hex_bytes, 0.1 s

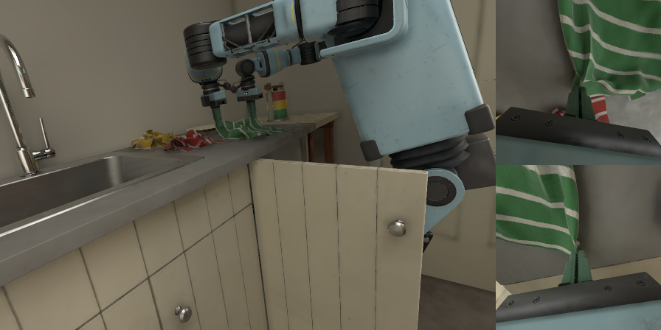R 12 99 1197, 6 100 8, -82 1 57, 3. L -126 99 1015, 6 100 5, 57 1 -82, 2. Base. Camera 1064, -3 26 96, 99 12 0

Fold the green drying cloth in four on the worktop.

8057C874D8038217FFFFF80484774880B80E786FFF800800800
